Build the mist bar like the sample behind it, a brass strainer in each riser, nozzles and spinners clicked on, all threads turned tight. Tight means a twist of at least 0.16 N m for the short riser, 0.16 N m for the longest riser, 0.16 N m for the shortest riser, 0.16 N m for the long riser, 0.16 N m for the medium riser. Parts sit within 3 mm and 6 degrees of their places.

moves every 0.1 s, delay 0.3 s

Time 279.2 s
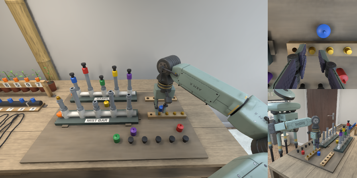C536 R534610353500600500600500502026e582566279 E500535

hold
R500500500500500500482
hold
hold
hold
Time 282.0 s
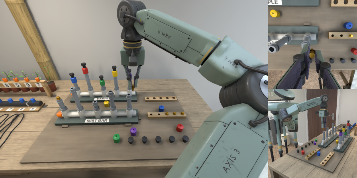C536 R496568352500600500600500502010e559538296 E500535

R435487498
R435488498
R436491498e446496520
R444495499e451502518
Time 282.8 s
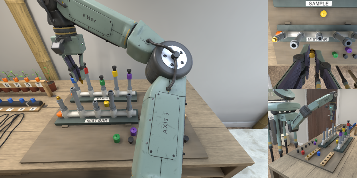C536 R443558350501600499600499502010e518534318 E500535

R497509500
hold
hold
hold
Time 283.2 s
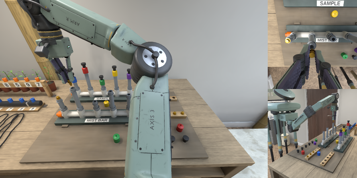C536 R433561350500600500600500502010e510535321 E500535

R500505501
R500509501
R500512501
R500513500
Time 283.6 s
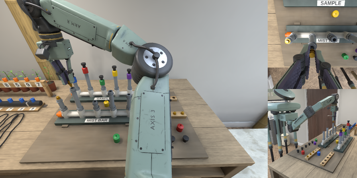C536 R433562350500600500600500502010e511536321 E500535

R500510500
R500507500
hold
hold
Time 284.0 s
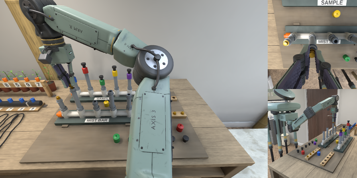C536 R433566350500600500600500502010e512538322 E500535

hold
R500501500500499500513
hold
hold
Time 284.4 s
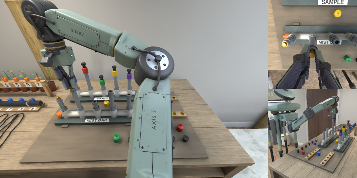C536 R433568350500600500600500503010e513538323 E500535

hold
hold
hold
R500496500
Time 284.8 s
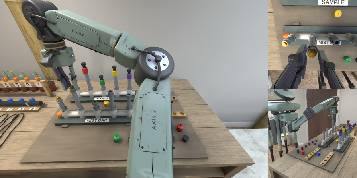C536 R433568350500600500600500503023e513539323 E500535

R500490500
R506487500500500500503
R516488500
R532492501
R547498502
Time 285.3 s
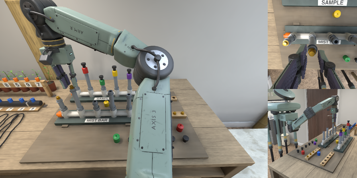C536 R433566350500600500600500503023e512538322 E500535

R559503502
R564506502e554508484
R567508502
R567508502
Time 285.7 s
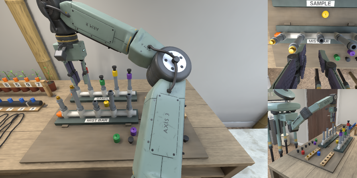C536 R448563351500600500600500503026e522538320 E500535

R566509502
R567510502
R567510502e542508466
R568510502e539502460
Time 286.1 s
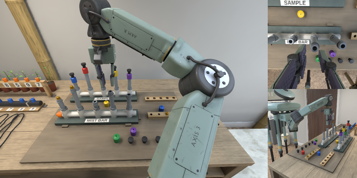C536 R475567352499600500600501503026e545543312 E500535

R566510501e534504462
R565512502e530504462
R565518502e528509463
R562525501e525516469
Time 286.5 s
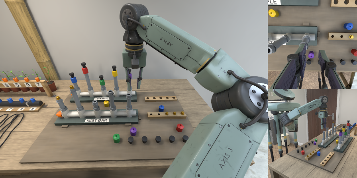C536 R503571352499600500600501503026e563547299 E500535

R556534502e521514469
R549544502e519515472
R537549501
R523548501
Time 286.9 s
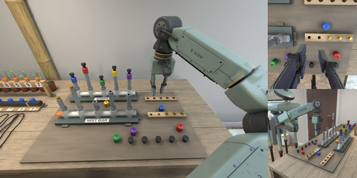C536 R530579353499600500600501503026e575552285 E500535

R512542501
R505532500
R501522500
R500514500
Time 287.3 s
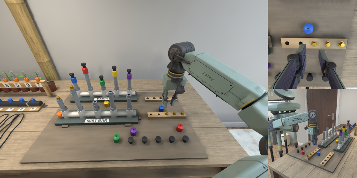C536 R543599354500600500600500503026e582561276 E500535

R500507500
hold
hold
hold
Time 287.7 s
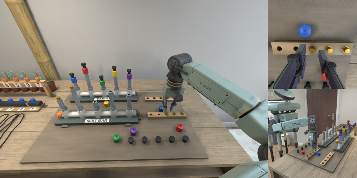C536 R544608354500600500600500503026e584567275 E500535

R500506500
R500511500
R500513500
R500510500
R500506500
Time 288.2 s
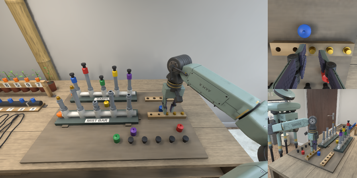C536 R544610354500600500600500503026e584567275 E500535

hold
hold
R500500500500501500482
hold
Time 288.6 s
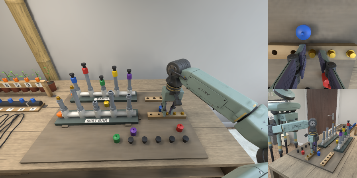C536 R544613354500600500600500503026e585569275 E500535

hold
hold
hold
hold
hold
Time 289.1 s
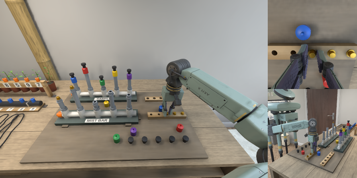C536 R544613354500600500600500502015e585569275 E500535

hold
R500493500
R500486500
R497480499
R492478496
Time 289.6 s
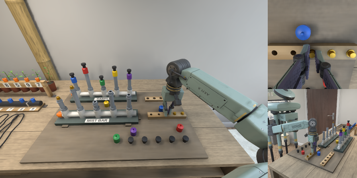C536 R544613354500600500600500502010e585569275 E500535

R478479491
R463482485
R451483480e492482507
R444483478e489479510
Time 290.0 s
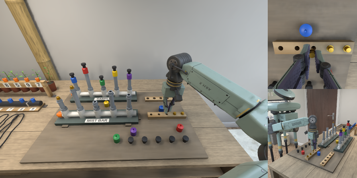C536 R543606353500600500600500502010e584566275 E500535

R440483476500499500500
R440483476
R439483476500500501500
R438484476e477474522
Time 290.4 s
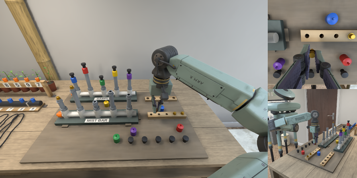C536 R524598345500600500600500502010e580558278 E500535

R436484478e472477529
R437484482e468487538
R437484489e462498549
R438483498e455496548
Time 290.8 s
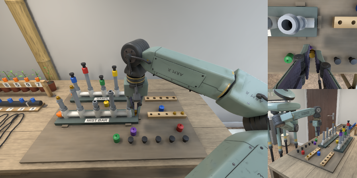C536 R499591335501600501600499503010e572548286 E500535

R442485513e451499546
R454488527e454504539
R465492538e460505531
R475495542
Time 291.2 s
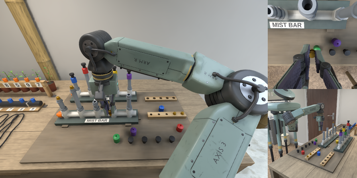C536 R470583330501600500600499503010e551544308 E500535

R483498535
R489501526
R494505515
R498506506
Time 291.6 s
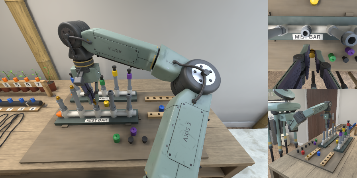C536 R457580343500600500600500503010e539545317 E500535

R500505501
hold
hold
hold
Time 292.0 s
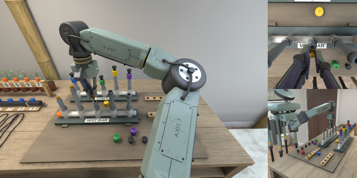C536 R453581350500600500600500503010e534546320 E500535

R500504500
R500508500
R500512501
R500512501
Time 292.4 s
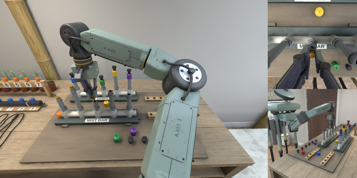C536 R453582351500600500600500503010e535546320 E500535

R500510500
R500507500
R500504500
hold
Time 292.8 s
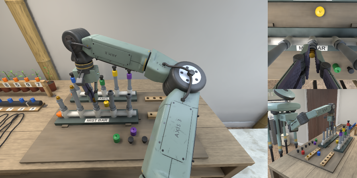C536 R453587351500600500600500503010e536548321 E500535

hold
R500500500500500500513
hold
hold
hold
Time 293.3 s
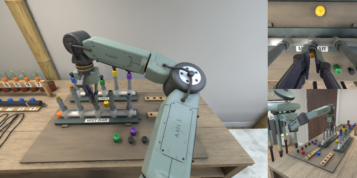C536 R453588351500600500600500503010e536549321 E500535

R500499500
R500493500
R501487498500500500503
R505485490
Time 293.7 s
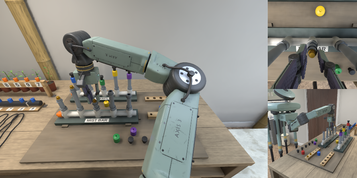C536 R453588351500600500600500503023e536549321 E500535

R511486479
R519492465
R526500454
R538507458e542505475
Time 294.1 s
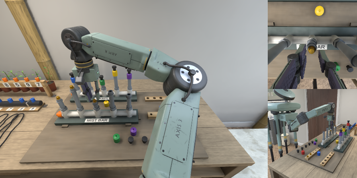C536 R454584349500600500600500503026e536547320 E500535

R549511469e548513471
R559514485e550523468
R564516500e547526465
R567517511e544517456
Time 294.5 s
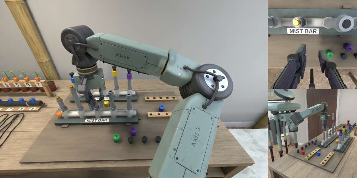C536 R465583333500600501600500503026e549547312 E500535

R567516516e537506451
R565516519e529505455
R564516522e522503459
R564516523e517503464
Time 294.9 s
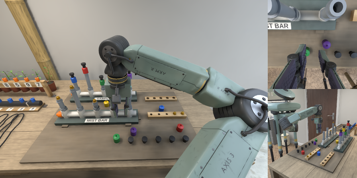C536 R490589331499600501600501503026e569556296 E500535

R564515523e514509472
R565516523e513516479
R563516523e510516485
R558515521e505501485
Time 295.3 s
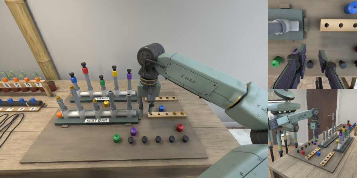C536 R517596340499600500600501503026e580557279 E500535

R550514518e502496489
R540512514
R528510511
R515509506
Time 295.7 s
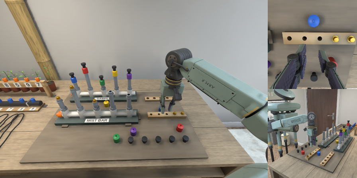C536 R545603350499600500600501503026e584561270 E500535

R505508503
hold
hold
R500500500
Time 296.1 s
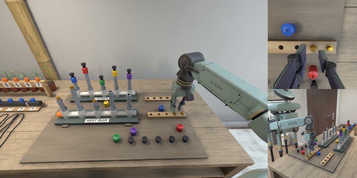C536 R555607354499600500600501503026e585564270 E500535

hold
R500501500
R500506500
R500511500
R501513500
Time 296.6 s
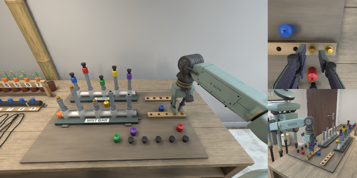C536 R555608354500600500600500503026e585564270 E500535

R501511500
hold
hold
hold
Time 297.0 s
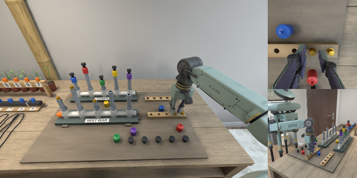C536 R555611354500600500600500503026e585566270 E500535

R500500500500500500482
hold
hold
hold
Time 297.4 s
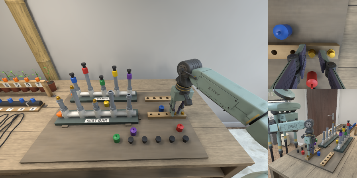C536 R555613354500600500600500503026e586567270 E500535

hold
hold
hold
hold
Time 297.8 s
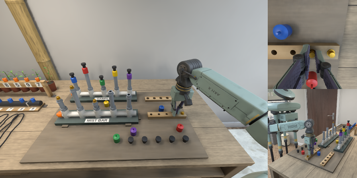C536 R555613354500600500600500503011e586567270 E500535

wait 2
R500494500
R500487500
R499478500
R496470500
R486461500
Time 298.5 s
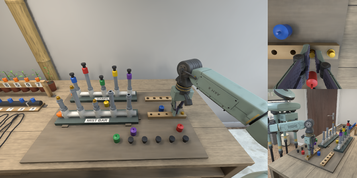C536 R555611354500600500600500503010e585565270 E500535

R473456499
R459457499
R450462499
R444466498e480472520
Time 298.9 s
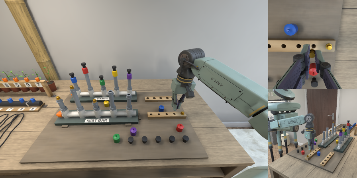C536 R553600354500600500600500503010e584560271 E500535

R443470498e478473520
R441472498e476475523
R441474499e474477524
R439474498e473487532
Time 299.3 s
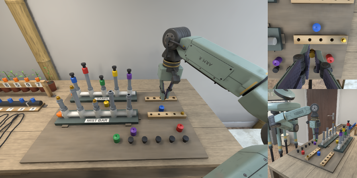C536 R533584353500600500600500503010e577549278 E500535

R440476498e471492534
R439477499e467488532
R439479499e464492535
R446485498e467496531
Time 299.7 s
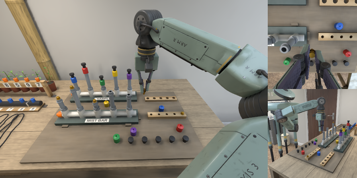C536 R508572352501600500600499503010e566540289 E500535

R453493499
R467502499
R480508499e491506513
R491511500e498513512
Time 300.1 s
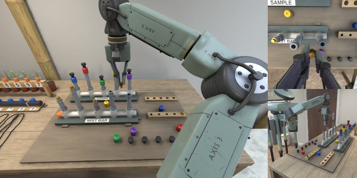C536 R484564351500600500600500503010e552537303 E500535

R497509500e501513509
R500505500e502509505
hold
hold
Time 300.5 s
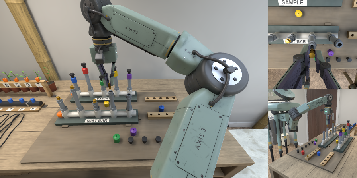C536 R474566351500600500600500503010e546538308 E500535

hold
R501504500
R501509501
R500512501
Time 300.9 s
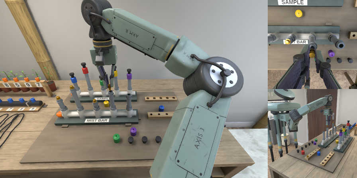C536 R474567351500600500600500503010e546541310 E500535

R500513500
R500510500
R500508500
hold
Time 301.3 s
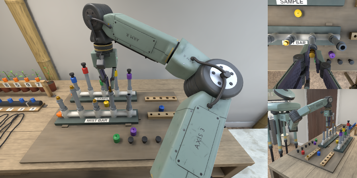C536 R474571351500600500600500503010e548543310 E500535

hold
R500501500500500500513
hold
hold
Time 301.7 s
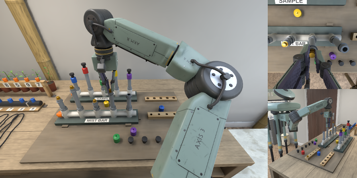C536 R474573351500600500600500503010e548543311 E500535

hold
R500499500
R500493500
R502487500500500500503
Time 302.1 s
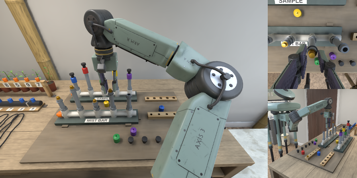C536 R474574351500600500600500503023e548544310 E500535

R510484500
R521485501
R538493502500501500500
R553503502500502500500e532510478
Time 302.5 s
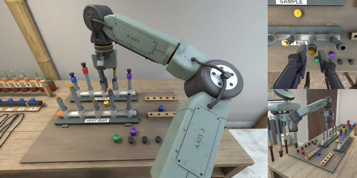C536 R474570351500600500600500503027e548543310 E500535

R562513502499503500500e539516473
R565517501499504500500
R566520501500504499500e535512464
R565521502500504499500e531507460
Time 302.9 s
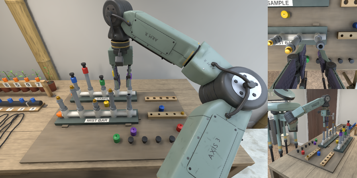C536 R491568352500600501600500501026e556544304 E500535

R563521501500505499500e526510465
R562522502500505500500e522506464
R565524502500504500500e519506465
R564524502500504499500
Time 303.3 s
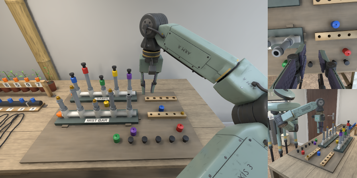C536 R519577353500600500600500495026e571550290 E500535

R562528501500504499500
R557532502500503499500
R548535501500502500500e510513481
R536535501500502500500e506504483
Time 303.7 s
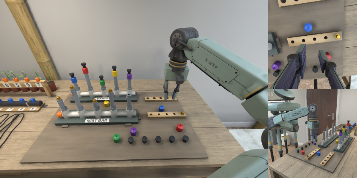C536 R545587353500600500599500489026e580554277 E500535

R522530501e504504489
R510524501
R503518501
R501511500
